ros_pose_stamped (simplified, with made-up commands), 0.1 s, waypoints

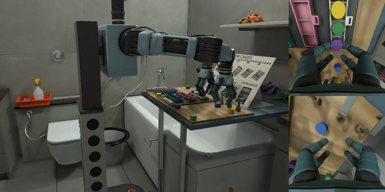R 516 -233 65, 0 0 -100, 50 -87 0, 40, tips 19 -28 131, 19 28 131, -19 28 131, -19 -28 131. L 527 -66 70, 0 1 -100, 100 1 0, 26, tips 19 21 132, 19 -21 131, -19 -17 131, -19 17 131. Base. Camera -218 -1133 380, 33 91 -26, 94 -34 0
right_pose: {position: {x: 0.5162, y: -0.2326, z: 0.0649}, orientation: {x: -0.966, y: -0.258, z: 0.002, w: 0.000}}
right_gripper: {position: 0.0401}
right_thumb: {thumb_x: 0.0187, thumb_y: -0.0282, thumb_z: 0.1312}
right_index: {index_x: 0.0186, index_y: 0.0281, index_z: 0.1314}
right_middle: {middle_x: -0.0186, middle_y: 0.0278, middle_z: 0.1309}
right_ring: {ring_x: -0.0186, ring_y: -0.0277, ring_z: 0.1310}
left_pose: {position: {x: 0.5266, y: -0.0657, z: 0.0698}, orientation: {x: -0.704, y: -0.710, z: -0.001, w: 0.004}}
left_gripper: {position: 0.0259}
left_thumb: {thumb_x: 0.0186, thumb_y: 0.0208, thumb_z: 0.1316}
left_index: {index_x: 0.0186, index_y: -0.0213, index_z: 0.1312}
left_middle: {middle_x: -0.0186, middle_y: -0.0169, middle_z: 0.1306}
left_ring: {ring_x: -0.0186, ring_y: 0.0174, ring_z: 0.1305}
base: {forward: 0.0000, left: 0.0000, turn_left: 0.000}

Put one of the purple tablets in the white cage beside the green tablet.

right_gripper: {position: 0.0402}
right_index: {index_x: 0.0186, index_y: 0.0290, index_z: 0.1314}
right_middle: {middle_x: -0.0186, middle_y: 0.0284, middle_z: 0.1307}
right_ring: {ring_x: -0.0186, ring_y: -0.0279, ring_z: 0.1309}
left_pose: {position: {x: 0.5288, y: -0.0652, z: 0.0681}, orientation: {x: -0.707, y: -0.707, z: -0.001, w: 0.003}}
left_gripper: {position: 0.0106}
left_thumb: {thumb_x: 0.0186, thumb_y: 0.0174, thumb_z: 0.1302}
left_index: {index_x: 0.0186, index_y: -0.0183, index_z: 0.1302}
left_middle: {middle_x: -0.0186, middle_y: -0.0163, middle_z: 0.1301}
left_ring: {ring_x: -0.0186, ring_y: 0.0178, ring_z: 0.1306}
base: {forward: 0.0002, left: 0.0005, turn_left: -0.001}
